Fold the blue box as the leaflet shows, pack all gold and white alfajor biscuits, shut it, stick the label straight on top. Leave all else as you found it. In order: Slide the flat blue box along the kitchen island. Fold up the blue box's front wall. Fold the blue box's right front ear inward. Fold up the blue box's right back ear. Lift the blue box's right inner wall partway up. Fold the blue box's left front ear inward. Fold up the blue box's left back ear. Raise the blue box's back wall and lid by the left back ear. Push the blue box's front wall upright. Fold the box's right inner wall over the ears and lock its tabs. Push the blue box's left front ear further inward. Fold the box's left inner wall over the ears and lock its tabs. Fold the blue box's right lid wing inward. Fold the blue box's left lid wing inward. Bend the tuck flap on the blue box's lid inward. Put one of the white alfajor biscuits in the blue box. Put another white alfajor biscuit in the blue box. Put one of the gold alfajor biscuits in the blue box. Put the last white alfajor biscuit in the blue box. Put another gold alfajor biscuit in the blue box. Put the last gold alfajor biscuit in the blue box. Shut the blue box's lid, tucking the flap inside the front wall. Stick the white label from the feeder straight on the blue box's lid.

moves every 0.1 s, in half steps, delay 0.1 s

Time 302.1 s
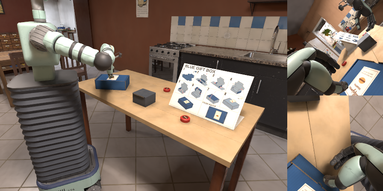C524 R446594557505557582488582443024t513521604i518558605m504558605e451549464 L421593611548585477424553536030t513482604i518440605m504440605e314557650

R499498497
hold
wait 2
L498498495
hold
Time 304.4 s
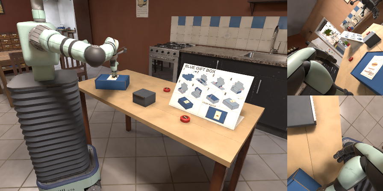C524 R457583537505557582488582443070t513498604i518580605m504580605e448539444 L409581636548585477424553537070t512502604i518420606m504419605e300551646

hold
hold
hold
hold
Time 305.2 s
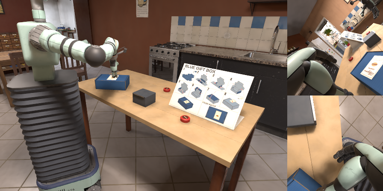C524 R457583537505557582488582443070t513498604i518580605m504580605e448539444 L409582636548585477424553537070t512502604i518420606m504419605e300551646

done
